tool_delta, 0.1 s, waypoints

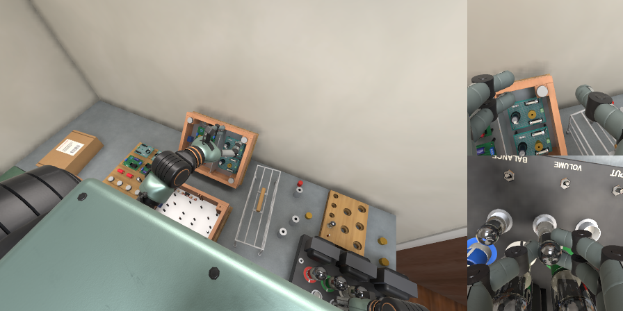R 342 747 -55, -5 100 1, -96 -5 26, 9, tips 0 -12 144, 12 14 146, -12 14 146. L -15 488 403, 57 38 73, 76 10 -64, 59, tips 0 39 146, 12 -37 147, -12 -37 147. Base. Camera 1681, 0 83 56, 100 0 0

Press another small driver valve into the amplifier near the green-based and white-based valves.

R500498510500500500491t500534477i500469483m500470484 L500500501500500500501t500500501i500500500m500500500 B500500500
